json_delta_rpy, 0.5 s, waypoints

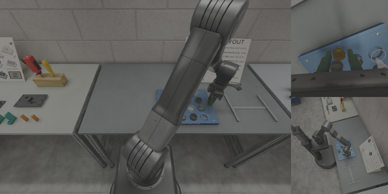R 414 -390 59, 0 0 -100, -95 30 0, 39. Base. Head 0 49. Camera -90 -2 670, 66 0 -75, 0 -100 0

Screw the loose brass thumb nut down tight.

{"arm": {"position": {"x": -0.2, "y": -0.6, "z": -0.4}, "rotation": {"roll": 0.1, "pitch": -0.1, "yaw": 65.3}}, "base": {"forward": 0.0, "left": -0.1, "turn_left": 0.0}, "head": {"pan": -0.1, "tilt": 0.0}}
